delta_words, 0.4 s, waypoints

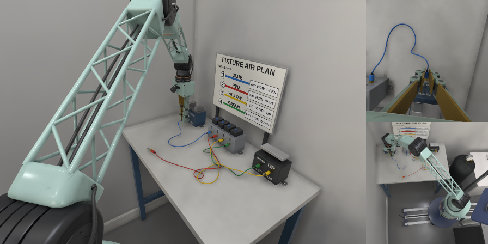R 3 579 1117, 1 100 0, -53 0 85, 13. Camera 1485, 0 48 88, 100 0 0

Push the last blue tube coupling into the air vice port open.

R right 9 down 1 away 6 tipaway 0 close 6
